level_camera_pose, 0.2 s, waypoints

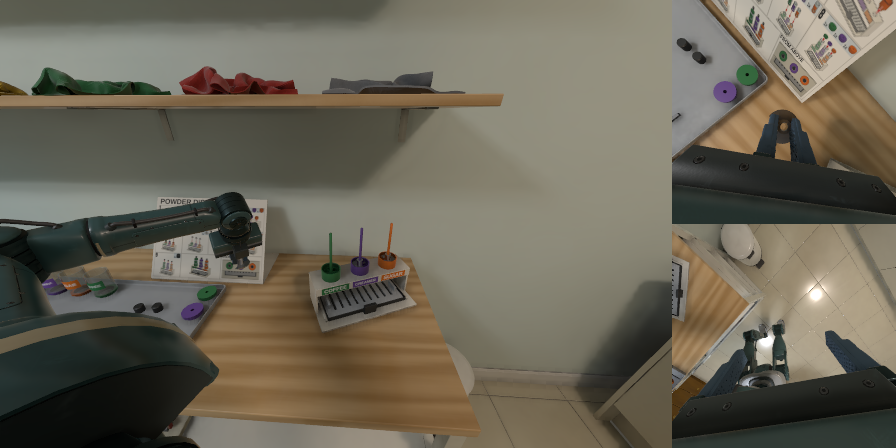R 422 55 75, 0 100 0, 83 0 -56, 110. L -269 365 516, -27 87 42, 84 -1 54, 17. Base. Head 34 27. Camera 552, 0 45 89, 100 0 0
R605514269500600500583500444110 L433591379473587542584499554017 B500500500 E500500

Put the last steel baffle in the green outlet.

L446585380480587546591499541009
